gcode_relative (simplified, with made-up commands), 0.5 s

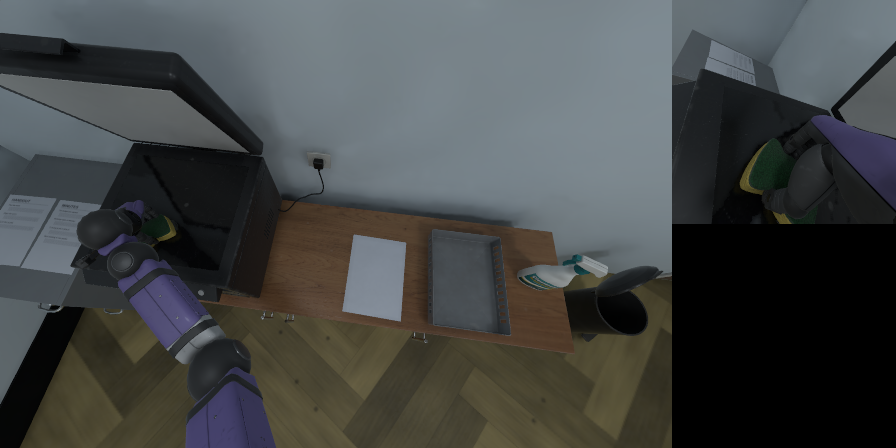R 423 541 1058, -1 -1 -100, 64 77 -1, 40, tips 15 12 123, 20 68 123, 4 66 123, -13 63 121, -28 63 108. Base. Camera 255 7 1701, 36 4 -93, 12 -99 0

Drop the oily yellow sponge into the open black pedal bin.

G91 G1 X31.8 Y-25.4 Z-0.1 A0.1 B-0.3 C-3.4 S23.9
